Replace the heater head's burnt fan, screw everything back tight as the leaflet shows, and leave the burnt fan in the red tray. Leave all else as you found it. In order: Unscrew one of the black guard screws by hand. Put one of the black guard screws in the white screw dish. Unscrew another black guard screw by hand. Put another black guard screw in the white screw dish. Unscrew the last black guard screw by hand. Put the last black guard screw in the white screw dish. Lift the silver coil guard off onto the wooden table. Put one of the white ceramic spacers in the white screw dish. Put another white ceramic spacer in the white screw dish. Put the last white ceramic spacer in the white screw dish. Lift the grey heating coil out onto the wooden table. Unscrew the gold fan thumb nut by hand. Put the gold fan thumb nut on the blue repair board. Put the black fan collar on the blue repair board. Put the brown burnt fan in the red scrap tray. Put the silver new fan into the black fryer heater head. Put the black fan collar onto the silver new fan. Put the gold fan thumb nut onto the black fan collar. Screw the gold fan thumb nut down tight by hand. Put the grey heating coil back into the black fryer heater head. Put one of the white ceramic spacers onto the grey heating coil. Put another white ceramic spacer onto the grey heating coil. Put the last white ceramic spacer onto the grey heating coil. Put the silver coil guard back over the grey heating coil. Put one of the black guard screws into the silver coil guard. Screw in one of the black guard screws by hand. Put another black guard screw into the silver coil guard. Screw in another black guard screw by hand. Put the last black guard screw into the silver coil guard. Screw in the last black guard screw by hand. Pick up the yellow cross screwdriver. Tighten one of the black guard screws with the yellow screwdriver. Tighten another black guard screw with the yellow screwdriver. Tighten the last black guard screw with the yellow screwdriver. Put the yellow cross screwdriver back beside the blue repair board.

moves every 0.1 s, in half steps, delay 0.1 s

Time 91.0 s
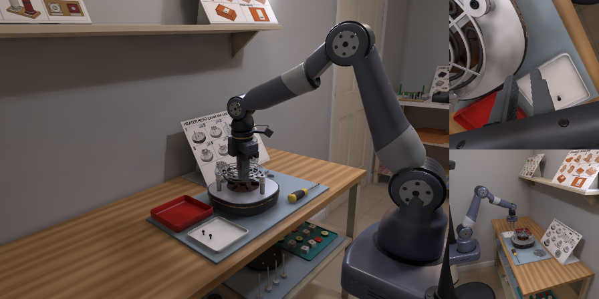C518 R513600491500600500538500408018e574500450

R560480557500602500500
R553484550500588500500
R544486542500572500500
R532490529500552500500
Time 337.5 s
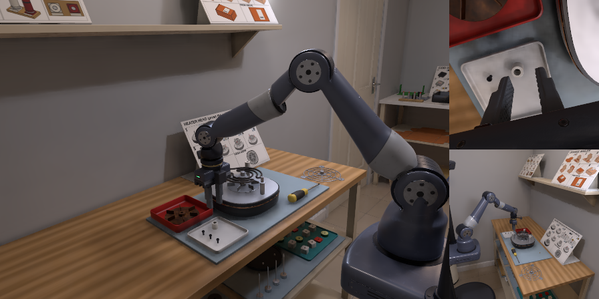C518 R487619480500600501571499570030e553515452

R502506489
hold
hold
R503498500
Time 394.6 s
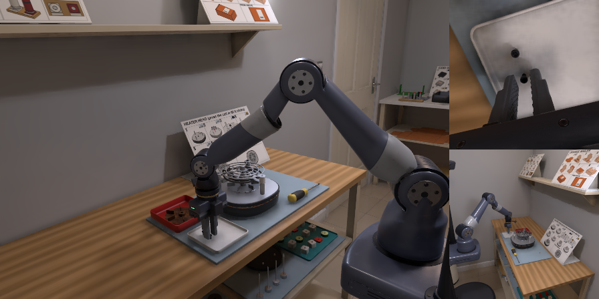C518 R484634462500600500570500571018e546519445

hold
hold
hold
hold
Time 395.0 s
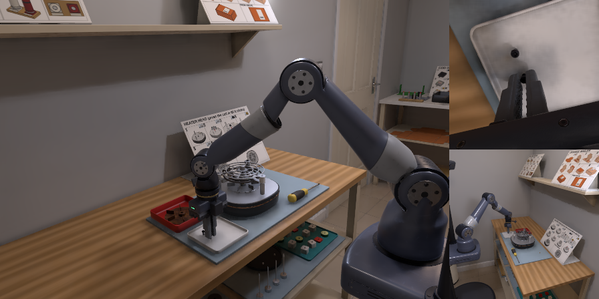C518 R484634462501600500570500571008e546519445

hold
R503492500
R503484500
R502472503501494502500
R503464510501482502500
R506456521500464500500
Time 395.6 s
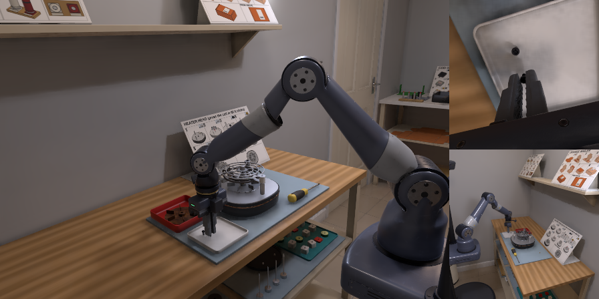C518 R484630462500600500569500572008e547517445

R507450532500446500500
R508452544500424500500
R508454551502408499500
R509456558502400499500
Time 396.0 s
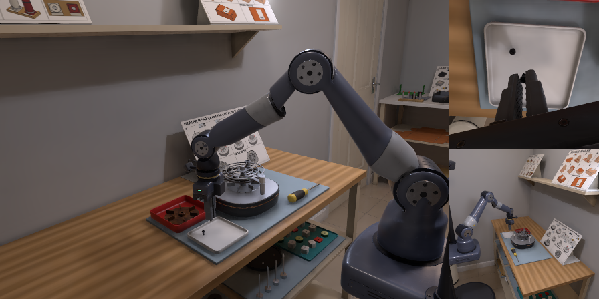C518 R485621469500600500534500594008e552514447

R510456560502396499500
R510454560502394499500
R510454560502394499500
R509456563500392500500
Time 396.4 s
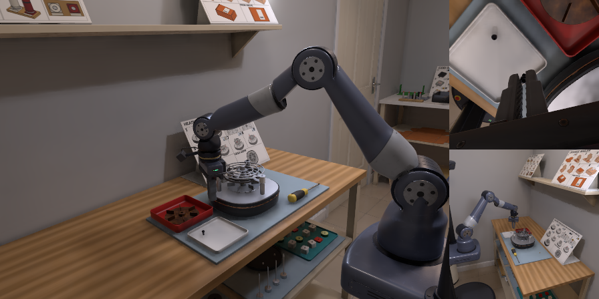C518 R486611482500600500458500591008e555513452

R509458563500392500500
R509462563503394500500
R511466564503392500500
R512476566502394499500
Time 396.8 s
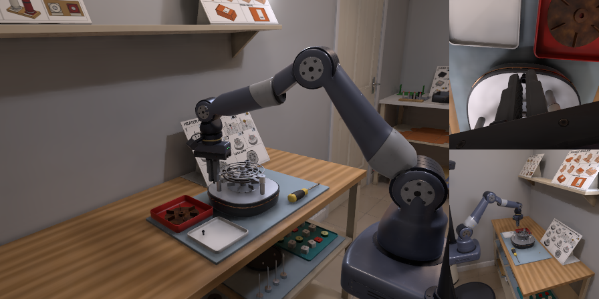C518 R488602496500600500405500532008e557513457

R510482567502398499500
R509490558500412500500
R507494550500426500500
R506498535500446500500
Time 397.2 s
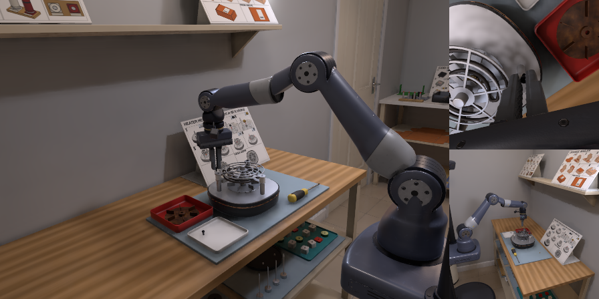C518 R489598510500600500409500459008e557517464

R507498522500466500500
R504498509501484502500
hold
hold
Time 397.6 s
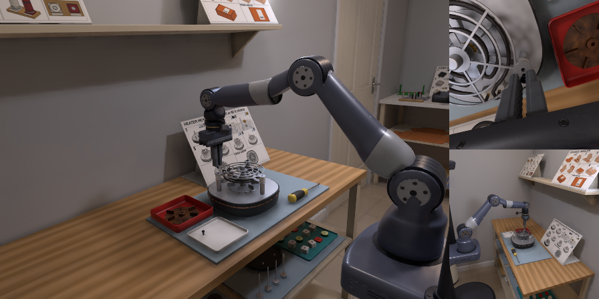C518 R490598515500600499424500435008e557519467

hold
hold
hold
R502498499
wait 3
R503500500
R504502502
R504506502
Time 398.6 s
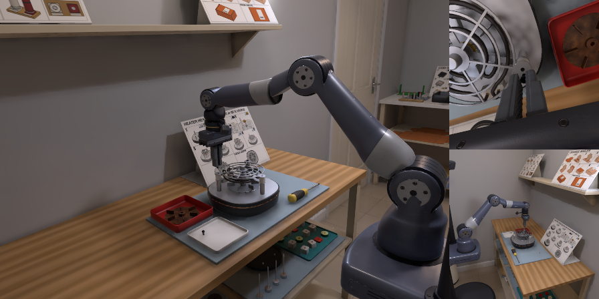C518 R490598515500600500424500435008e557519467

R504508502
R503508500
R503510500
R503510500
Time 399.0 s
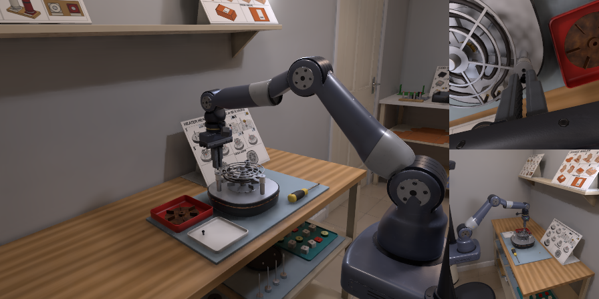C518 R490600516500600500424500435008e556519468

R503510500
R503510498
R503510498
R502508499
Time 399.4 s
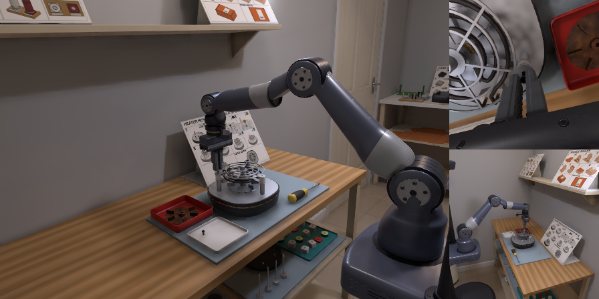C518 R490603516500600500424500435008e556520468

R503508500
R503508500
R503508500
R503498500
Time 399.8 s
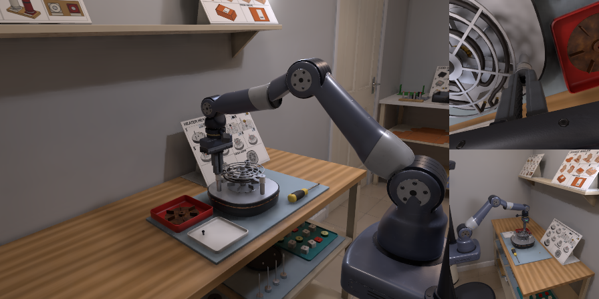C518 R490605516500600500424500435008e555521468

hold
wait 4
R503500500
R503502500500508500500
R503502500500550500500
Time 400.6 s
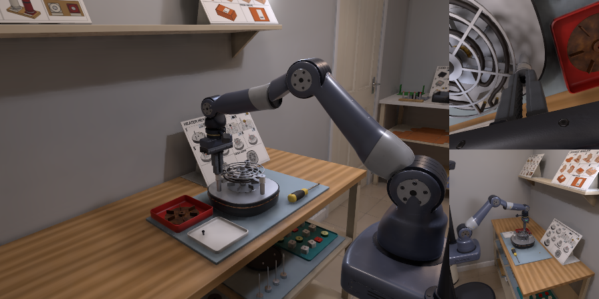C518 R490605516500600500424500435008e556521468

R503502500500594500500
R503502500500614500500
R503502500500620500500
R504502499498620501500
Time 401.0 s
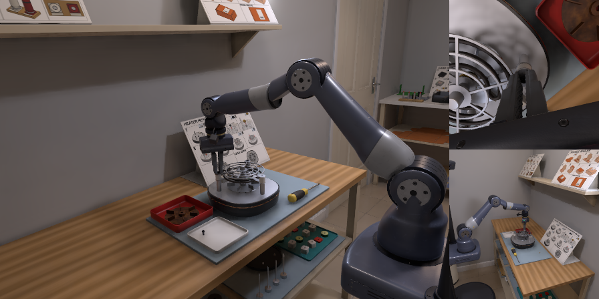C518 R490605516500600500401500487008e555521468

R504502499498618501500
R504502499500618500500
R504502499500620500500
R503502498498620501500
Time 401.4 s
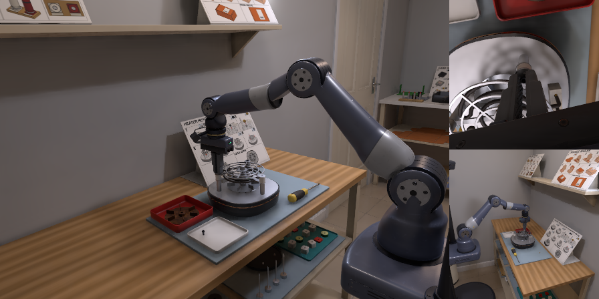C518 R490605516500600500428500569008e556520468

R503502498498620501500
R503502498498620501500
R503502498498618501500
R503502498498618501500
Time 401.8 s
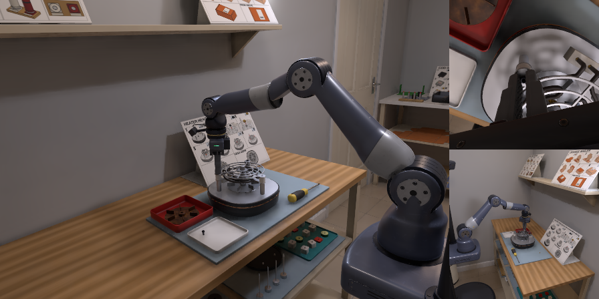C518 R490605516500600500510500600008e556520468

R503502498498618501500
R502502499498618501500
R502502499498620501500
R502502499498618501500
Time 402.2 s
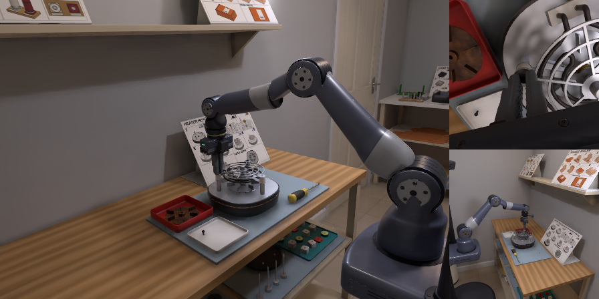C518 R490605516500600500584500554008e556520468

R502502499498620501500
R502502499498620501500
R502502499498620501500
R502502499498620501500
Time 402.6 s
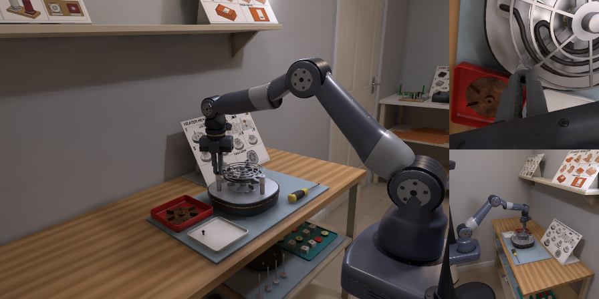C518 R490605516500600500595500468008e555520468

R502502499498618501500
R502502499500618500500
R502502499500618500500
R503502500500618503500
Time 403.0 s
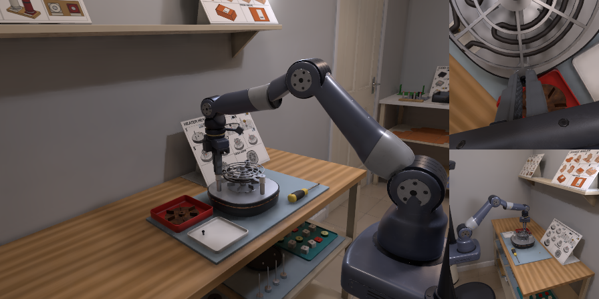C518 R490605516501600500534500406008e555521468

R503502500500612503500
R503498500500570500500
R502494499
R502494499500504500500
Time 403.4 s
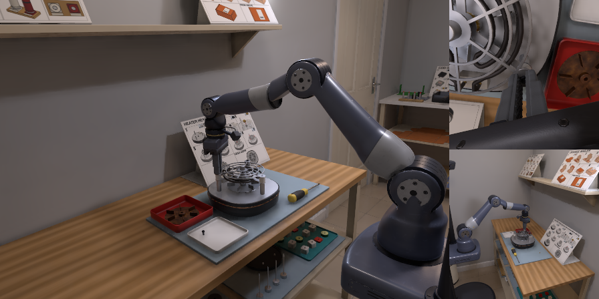C518 R490605516500600500462500407008e555521468

hold
hold
R502498499
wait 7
R502498499500500500510
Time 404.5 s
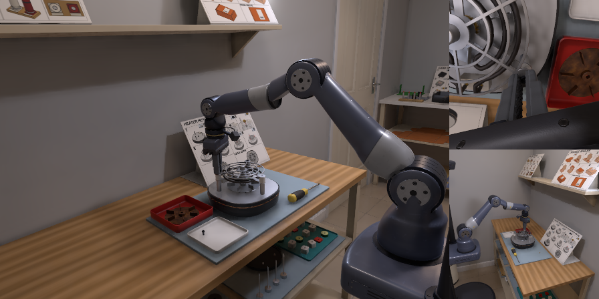C518 R490605516501600500460500408008e555521468

R502498499500500500508
hold
hold
R503498500500488500500
